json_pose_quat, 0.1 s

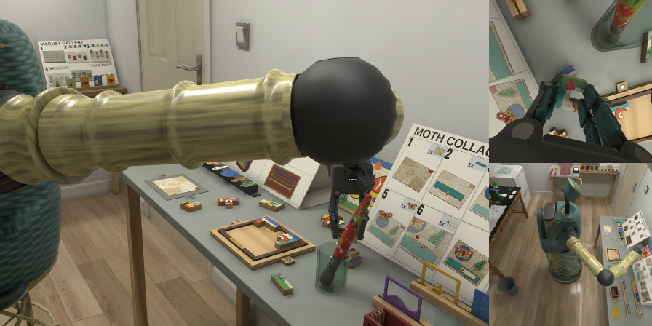R 684 -372 878, 0 -1 -100, -76 65 -1, 39. Camera -67 -1032 1355, 56 76 -33, 81 -59 1
{"arm": {"position": [0.684, -0.372, 0.878], "rotation": [0.001, -0.419, 0.908, -0.003], "gripper": 0.039}}

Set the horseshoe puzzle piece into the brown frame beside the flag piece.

{"arm": {"position": [0.654, -0.326, 0.879], "rotation": [-0.002, -0.288, 0.958, 0.003], "gripper": 0.033}}
